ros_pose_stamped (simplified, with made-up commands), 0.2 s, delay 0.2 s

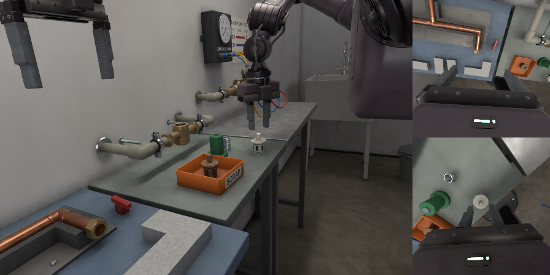R 355 -106 85, 0 0 -100, -71 -70 0, 37. L 495 364 270, 0 0 -100, 0 -100 0, 110. Base. Camera 164 627 278, 43 -86 -28, -90 -43 -7
right_pose: {position: {x: 0.3551, y: -0.1063, z: 0.0845}, orientation: {x: 0.923, y: -0.385, z: 0.000, w: 0.002}}
right_gripper: {position: 0.0365}
left_pose: {position: {x: 0.4948, y: 0.3641, z: 0.2703}, orientation: {x: 1.000, y: 0.000, z: -0.001, w: 0.001}}
left_gripper: {position: 0.1100}
base: {forward: 0.0000, left: 0.0000, turn_left: 0.000}

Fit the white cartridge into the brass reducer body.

right_pose: {position: {x: 0.3567, y: -0.1054, z: 0.0694}, orientation: {x: 0.923, y: -0.385, z: 0.000, w: 0.002}}
right_gripper: {position: 0.0315}
left_pose: {position: {x: 0.4948, y: 0.3639, z: 0.2704}, orientation: {x: 1.000, y: 0.000, z: -0.001, w: 0.001}}
base: {forward: -0.0002, left: -0.0002, turn_left: 0.000}
